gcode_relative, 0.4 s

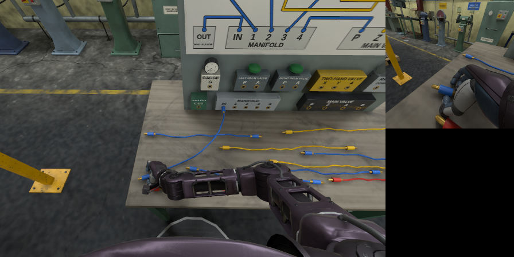R 329 183 801, -12 56 -82, 97 24 2, 18, tips 14 18 90, 14 61 91, 5 37 62, -8 34 56, -18 33 50. Base. Head 2 56. Camera 121 0 1446, 56 2 -83, 3 -100 0

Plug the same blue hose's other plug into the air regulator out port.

G91 G1 X0.0 Y0.0 Z0.0 A0.0 B0.0 C0.0 S9.0
M100 (thumb) 0.0 5.1 0.0
M100 (index) 0.3 -8.9 0.1
